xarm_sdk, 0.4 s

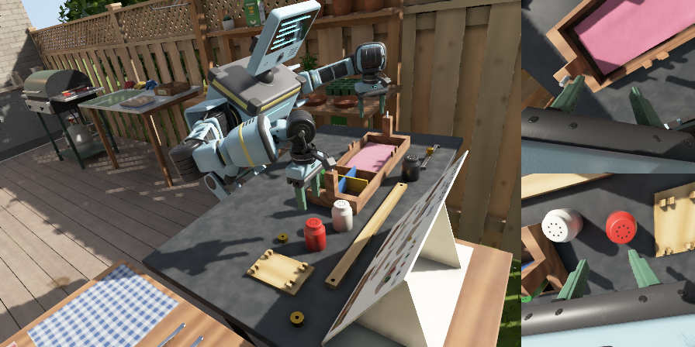R 539 -369 932, 0 0 -100, 1 -100 0, 61. L 478 209 969, 0 1 -100, -71 -70 0, 70. Base. Camera 966 -983 1425, -61 64 -47, 77 62 -17
right.set_servo_cartesian([538.5, -369.0, 931.7, -180.0, 0.0, 0.7])
right.set_gripper_position(471)
left.set_servo_cartesian([478.0, 209.2, 969.4, -179.8, 0.4, -45.3])
left.set_gripper_position(538)
base.move(0.0, 0.0, 0.0)

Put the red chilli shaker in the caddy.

right.set_servo_cartesian([564.3, -399.6, 926.0, -180.2, -0.3, 0.6])
left.set_servo_cartesian([477.9, 209.3, 968.7, -179.8, 0.4, -45.3])
base.move(-0.1, 0.0, 0.0)
